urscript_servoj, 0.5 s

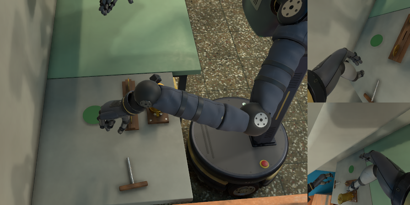R joints 38 34 -27 105 -117 58 -93, 601 -81 254, 7 96 -29, 91 -18 -38, 96, tips 15 -12 123, 21 106 124, 4 106 125, -13 107 122, -28 104 102. L joints 42 46 -25 84 57 -71 -22, 634 374 133, 9 16 -98, -86 52 1, 22, tips 15 -28 124, 24 -65 125, 6 -66 125, -10 -40 66, -22 -39 60. Torso joints 722. Camera 593 1014 1057, -8 -62 -78, -99 11 1
servoj([0.6564, 0.5908, -0.4735, 1.8324, -2.0482, 1.0135, -1.6263]) # right
rq_move(0) # right
set_thumb([0.015, -0.012, 0.123]) # right
set_index([0.021, 0.106, 0.124]) # right
set_middle([0.004, 0.106, 0.125]) # right
set_ring([-0.013, 0.107, 0.122]) # right
set_little([-0.028, 0.104, 0.102]) # right
servoj([0.7306, 0.8078, -0.4315, 1.4578, 0.9954, -1.2358, -0.3877]) # left
rq_move(196) # left
set_thumb([0.015, -0.028, 0.124]) # left
set_index([0.024, -0.065, 0.125]) # left
set_middle([0.006, -0.066, 0.125]) # left
set_ring([-0.010, -0.040, 0.066]) # left
set_little([-0.022, -0.039, 0.060]) # left
set_torso([0.722])

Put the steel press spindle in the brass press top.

servoj([0.4942, 0.7602, -0.1214, 1.4136, 0.7710, -1.2071, -0.0792]) # left
set_middle([0.006, -0.065, 0.126]) # left
set_ring([-0.010, -0.041, 0.065]) # left
set_little([-0.021, -0.039, 0.060]) # left
